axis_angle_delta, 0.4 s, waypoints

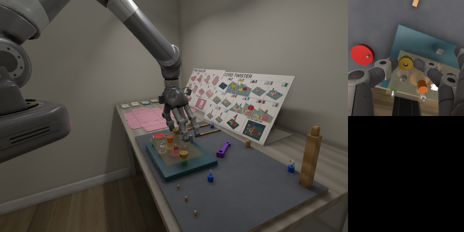R 517 -168 88, 1 0 -100, -33 -94 0, 27, tips 0 -27 175, 30 96 176, 0 24 178, -30 96 176. Base. Camera -63 -547 374, 79 52 -32, 53 -85 -8

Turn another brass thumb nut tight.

position: 0.0 0.0 0.0; rotation: 0.00 0.00 1.00 29.4; gripper: 3.0; thumb: 0.0 -0.1 0.0; index: 0.0 1.7 -1.0; middle: 0.0 0.2 0.0; ring: 0.0 2.1 -1.2
base: 0.0 0.0 0.0
